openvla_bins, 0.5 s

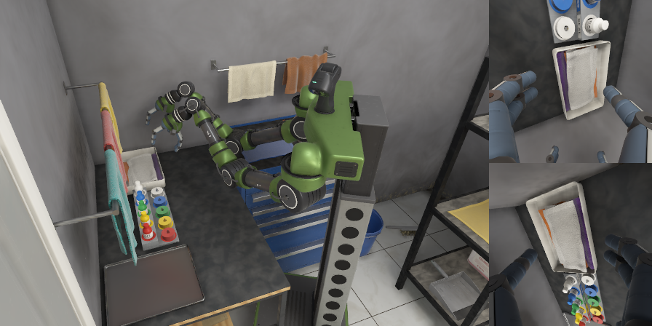R -421 -185 1768, -38 79 48, 91 22 35, 89, tips 0 -54 146, 12 52 147, -12 52 147. L -358 -83 1626, -37 78 50, -92 -23 -33, 88, tips 0 53 145, 12 -52 147, -12 -52 147. Base. Camera 1104, 0 -82 -58

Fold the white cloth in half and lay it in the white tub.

142 118 121 128 124 126 202 128 125 128 128 132 128 128 132 128 143 117 121 128 126 127 201 128 133 128 128 124 128 128 124 128 128 128 128
